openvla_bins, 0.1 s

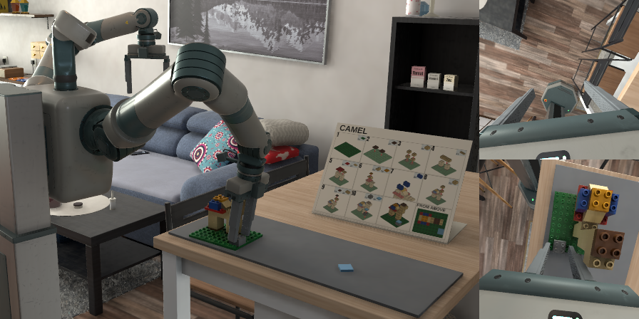R -1 197 1643, -15 92 35, 60 -20 78, 46. L -335 -250 2259, -1 97 25, 98 6 -19, 128. Base. Camera 1546, 1 -97 -26

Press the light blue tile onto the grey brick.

141 126 119 130 140 133 93 128 128 128 128 128 128 255 128 128 128
